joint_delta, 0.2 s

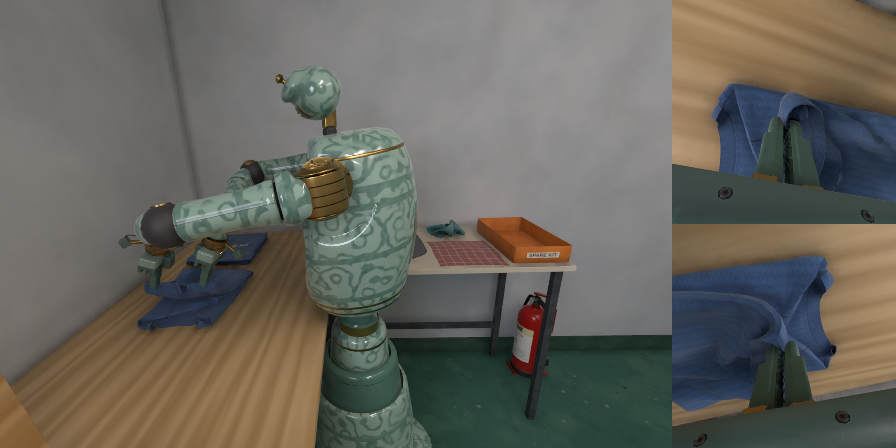R joints 92 5 -107 98 85 -88 125, 459 46 915, 38 4 -92, -5 100 3, 4. L joints 88 15 -98 71 -132 74 47, 613 54 912, 35 -8 -93, 6 -99 11, 4. Torso joints 345. Base. Camera -29 863 1357, 10 -95 -31, -100 -9 -4

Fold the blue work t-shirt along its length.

R476476497466477515493496 L489511490500491491498496 B500500500
